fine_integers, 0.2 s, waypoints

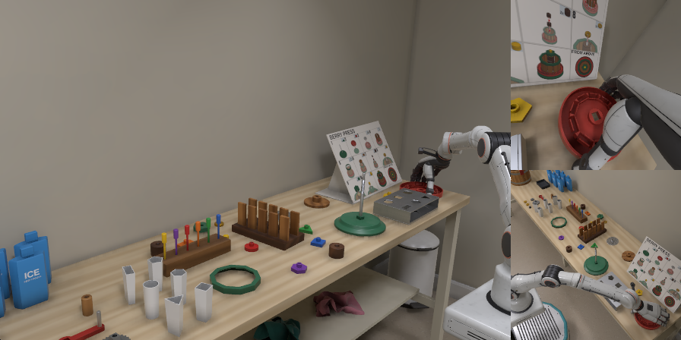R 721 -523 11, 11 9 -99, 77 -64 3, 136, tips 23 -33 165, 30 168 165, 5 166 167, -18 161 167, -40 156 140. Base. Camera -436 1401 734, 73 -62 -29, -64 -77 2
72052,-52280,1088,-28096,-13116,-2166,13630,2255,-3251,16521,3010,16759,16534,537,16638,16739,-1766,16086,16662,-4017,15618,13971,0,0,0

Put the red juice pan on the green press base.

72045,-52250,985,-28045,-13078,-2131,13630,1980,-2788,16684,2900,15707,16985,624,15886,16962,-1761,15698,16764,-4034,15725,13928,-2,0,-1
